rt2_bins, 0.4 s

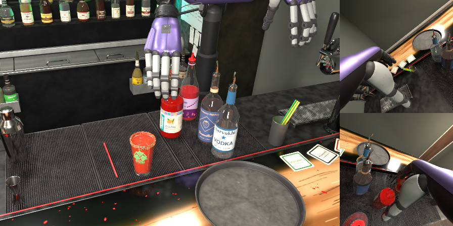R 648 -503 266, 4 7 -100, 89 -45 0, 168, tips 26 -18 216, 37 182 218, 7 183 219, -22 184 212, -48 177 182. L 663 -41 427, 0 0 -100, -100 0 0, 168, tips 26 18 216, 37 -182 218, 7 -183 219, -22 -184 213, -49 -181 180. Camera 1722 -982 865, -77 34 -54, 37 93 5

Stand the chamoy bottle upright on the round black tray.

0 128 128 124 159 108 120 44 128 144 129 128 112 129 128 115 128 128 114 128 129 112 135 128 128 128 128 128 128 0 128 128 128 128 128 128 128 128 128 128 128 128 128 128 128
